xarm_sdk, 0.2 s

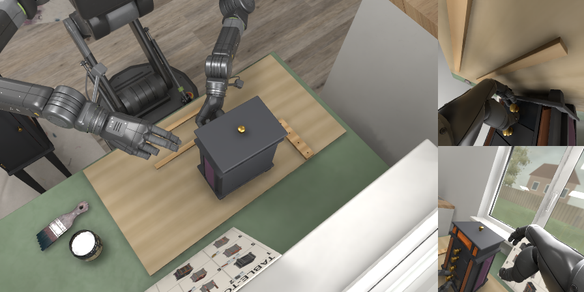R 619 -190 1088, 35 50 -79, 79 29 53, 60, tips 15 9 125, 24 84 125, 7 84 126, -10 40 66, -22 39 59. L 606 -11 849, 96 -27 -3, 21 66 72, 19, tips 15 -29 125, 24 -63 125, 6 -64 125, -10 -42 60, -22 -41 55. Base. Camera 1002 -327 1887, -34 26 -90, 59 80 1
right.set_servo_cartesian([618.6, -189.7, 1087.8, 146.2, -17.1, 121.3])
right.set_gripper_position(532)
right.move_thumb(14.5, 9.0, 124.7)
right.move_index(23.7, 84.4, 125.5)
right.move_middle(6.8, 83.9, 125.6)
right.move_ring(-9.7, 40.4, 66.0)
right.move_little(-21.7, 39.3, 59.3)
left.set_servo_cartesian([606.1, -11.2, 848.9, 92.3, 43.6, 75.8])
left.set_gripper_position(168)
left.move_thumb(14.9, -29.5, 124.6)
left.move_index(24.1, -63.4, 125.4)
left.move_middle(6.3, -63.5, 125.2)
left.move_ring(-9.8, -41.9, 59.9)
left.move_little(-21.8, -40.6, 54.5)
base.move(0.0, 0.0, 0.0)

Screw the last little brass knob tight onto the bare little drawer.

right.set_servo_cartesian([618.7, -189.7, 1088.0, 146.2, -17.1, 121.3])
right.set_gripper_position(534)
right.move_thumb(14.5, 9.1, 124.8)
right.move_index(23.6, 84.5, 125.5)
right.move_middle(6.8, 84.0, 125.6)
right.move_ring(-9.7, 40.4, 66.1)
right.move_little(-21.5, 39.2, 58.8)
left.set_servo_cartesian([606.4, -9.6, 848.4, 88.0, 54.7, 72.5])
left.set_gripper_position(163)
left.move_thumb(15.1, -29.8, 124.5)
left.move_index(23.6, -64.0, 125.4)
left.move_middle(6.3, -63.2, 125.1)
left.move_ring(-9.8, -42.0, 61.8)
left.move_little(-21.8, -40.4, 56.0)
base.move(0.2, 0.1, 0.0)
